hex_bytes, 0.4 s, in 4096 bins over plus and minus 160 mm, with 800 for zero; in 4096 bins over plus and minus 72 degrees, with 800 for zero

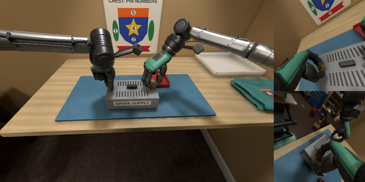R 74 293 387, 2 100 1, -93 2 -37, 18, tips 14 31 124, 24 62 125, 6 65 125, -10 43 56, -22 42 51. L -110 294 380, 0 100 -1, 40 -1 -92, 19, tips 15 -28 124, 24 -63 126, 6 -61 125, -10 -43 56, -22 -41 51. Base. Head -3 33. Camera 394, 0 65 76, 100 -1 0

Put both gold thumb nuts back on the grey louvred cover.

80380380D80F7FFCE8F8680A8367EC7FB7EF7F98027E97F780080080080080080081E8017F1803807CE5F507FC81B8018008008007FA80C801800800800800800800800800800800800
